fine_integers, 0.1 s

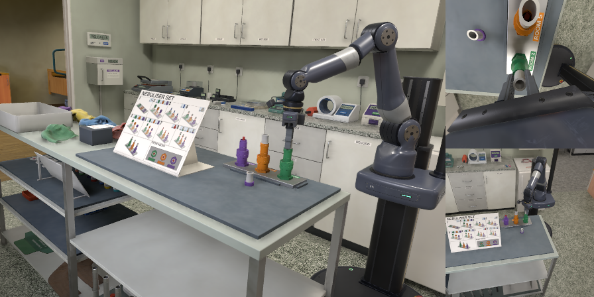R 440 -259 150, 0 0 -100, -92 -39 0, 23. Base. Camera 1486 324 421, -74 -63 -25, -66 75 6
43964,-25934,14956,26132,-17388,-25,2348,0,0,0

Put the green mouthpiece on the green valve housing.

43951,-26007,14910,26118,-17382,-33,3848,-3,-23,-1
